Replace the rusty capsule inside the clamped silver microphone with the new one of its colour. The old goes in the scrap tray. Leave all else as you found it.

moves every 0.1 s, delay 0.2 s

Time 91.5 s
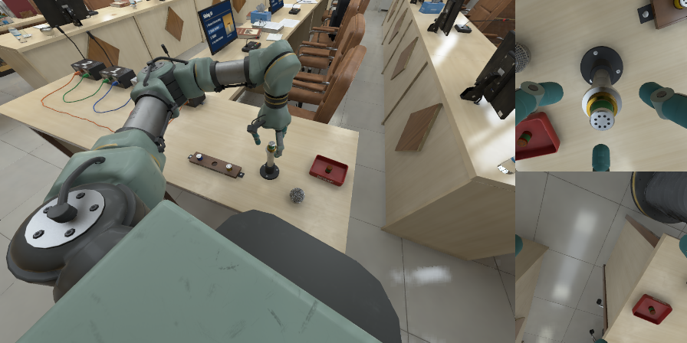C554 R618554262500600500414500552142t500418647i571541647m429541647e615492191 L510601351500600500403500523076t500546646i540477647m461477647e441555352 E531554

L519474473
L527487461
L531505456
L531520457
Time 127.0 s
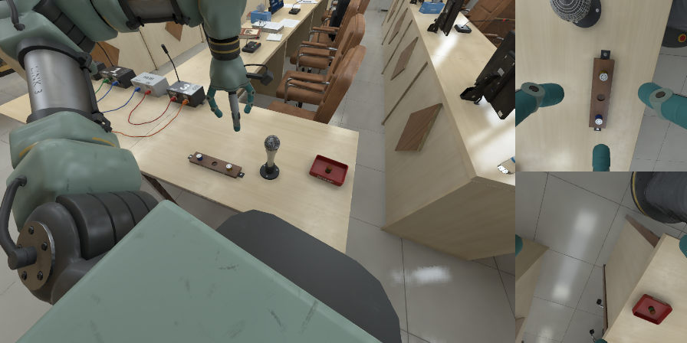C554 R619554262500600500414500552142t500418647i571541647m429541647e616492191 L482575349500600500522500402074t500545646i538477646m461478646e413522337 E531554

hold
hold
hold
hold
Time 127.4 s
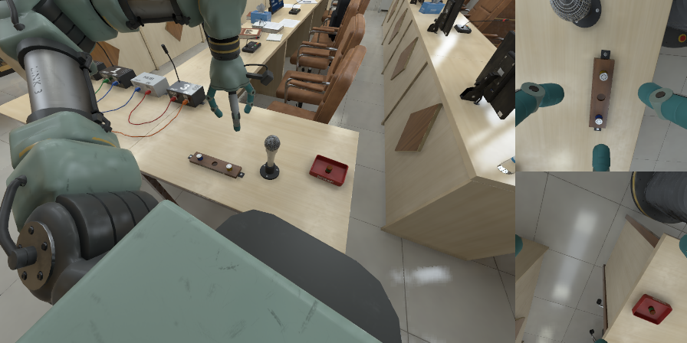C554 R619554262500600500414500552142t500418647i571541647m429541647e616492191 L482575349500600500522500402074t500545646i538477646m461478646e413522337 E531554

hold
hold
hold
hold
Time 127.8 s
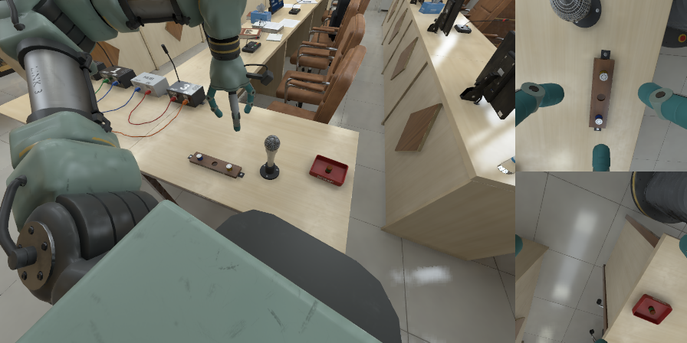C554 R619554262500600500414500552142t500418647i571541647m429541647e616492191 L482575349500600500522500402074t500545646i538477646m461478646e413522337 E531554

done
